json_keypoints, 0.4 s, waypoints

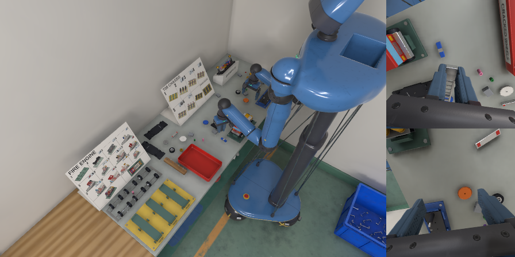R 379 -212 118, 0 1 -100, 100 -1 0, 94. L 368 178 123, 0 1 -100, 51 86 1, 20. Base. Camera -128 1117 1444, 38 -50 -78, -80 -61 0
{"right": {"points": [378.9, -212.4, 237.5, 322.1, -211.2, 117.4, 436.1, -212.2, 117.6]}, "left": {"points": [367.5, 176.2, 242.6, 377.8, 194.7, 122.8, 357.4, 160.5, 122.4]}, "base": [0.0, 0.0, 0.000]}

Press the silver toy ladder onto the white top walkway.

{"right": {"points": [379.8, -214.8, 236.4, 323.2, -214.5, 116.2, 437.2, -215.5, 116.6]}, "left": {"points": [352.2, 129.3, 244.9, 352.7, 139.7, 124.9, 351.3, 119.7, 124.9]}, "base": [0.0, 0.1, 0.000]}
